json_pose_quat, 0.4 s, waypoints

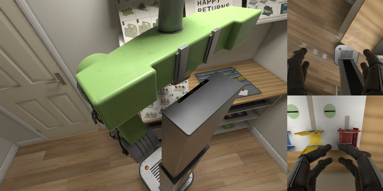R 592 -264 104, 2 3 -100, 40 92 4, 14, tips 19 -15 146, 18 15 147, -18 15 147, -18 -15 146. L 404 219 219, 0 0 -100, 0 -100 0, 126, tips 18 74 147, 18 -74 147, -18 -74 147, -18 74 147. Base. Camera -213 259 932, 59 -36 -73, -61 -79 -10
{"right": {"position": [0.592, -0.264, 0.104], "rotation": [0.005, 0.203, 0.979, 0.018], "gripper": 0.014, "thumb": [0.019, -0.015, 0.146], "index": [0.018, 0.015, 0.147], "middle": [-0.018, 0.015, 0.147], "ring": [-0.018, -0.015, 0.146]}, "left": {"position": [0.404, 0.219, 0.219], "rotation": [0.000, -1.000, 0.000, 0.001], "gripper": 0.126, "thumb": [0.018, 0.074, 0.147], "index": [0.018, -0.074, 0.147], "middle": [-0.018, -0.074, 0.147], "ring": [-0.018, 0.074, 0.147]}, "base": [0.000, 0.000, 0.000]}

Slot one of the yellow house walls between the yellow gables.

{"right": {"position": [0.573, -0.286, 0.126], "rotation": [0.001, 0.203, 0.979, 0.018], "index": [0.018, 0.014, 0.147], "middle": [-0.018, 0.014, 0.146]}, "left": {"position": [0.404, 0.218, 0.219]}}
